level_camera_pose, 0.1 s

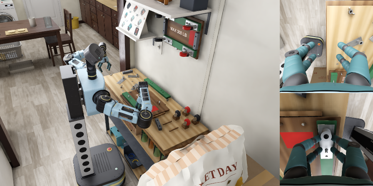R 26 1064 1320, -1 100 0, -87 0 -50, 21, tips 19 -19 130, 19 19 131, -19 19 131, -19 -19 130. L -322 968 1802, 0 100 -1, 87 0 49, 56, tips 19 36 131, 19 -36 131, -19 -36 131, -19 36 131. Base. Camera 1129, 0 57 82, 100 -1 0
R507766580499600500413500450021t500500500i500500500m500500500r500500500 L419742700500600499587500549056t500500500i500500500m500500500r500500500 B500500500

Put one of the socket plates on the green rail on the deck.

R507766580500600500413500450043t500488501i500512500m500512500r500488500 L419742701500600500587500549056i500499500
